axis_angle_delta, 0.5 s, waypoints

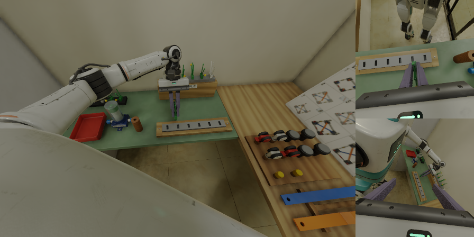R 268 -195 416, 17 80 -57, 92 8 39, 128. L 485 198 85, -36 -21 -91, -52 85 1, 13. Base. Head 24 51. Camera 139 30 529, 57 25 -78, 41 -91 0

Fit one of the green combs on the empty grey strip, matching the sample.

right position: 0.0 0.0 0.0
left position: -2.4 -2.4 -1.9; rotation: -0.20 -0.15 -0.97 1.9; gripper: 0.0
base: 0.0 0.0 0.0
